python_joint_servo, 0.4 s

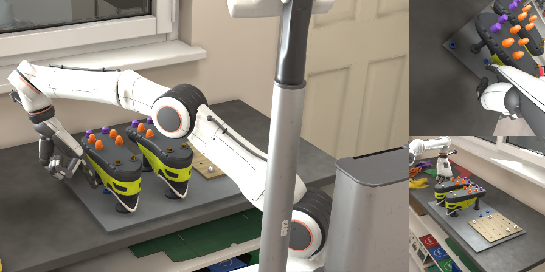R joints -37 52 45 -46 120 78, 604 416 81, -22 41 -89, 2 -91 -42, 0, tips 38 119 124, 38 204 138, 8 58 91, -14 54 83, -32 53 77. Torso joints 395. Base. Camera -916 758 981, 80 -42 -44, -45 -89 4
arm.servo_j([-0.639, 0.916, 0.785, -0.798, 2.102, 1.357])
arm.gripper.move(0.000)
arm.move_thumb(0.038, 0.119, 0.124)
arm.move_index(0.038, 0.204, 0.138)
arm.move_middle(0.008, 0.058, 0.091)
arm.move_ring(-0.014, 0.054, 0.083)
arm.move_little(-0.032, 0.053, 0.077)
torso.move(0.395)
base.move(0.000, 0.000, 0.000)

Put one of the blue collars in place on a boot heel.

arm.servo_j([-0.712, 0.942, 0.800, -1.009, 2.157, 1.147])
arm.move_middle(0.008, 0.057, 0.091)
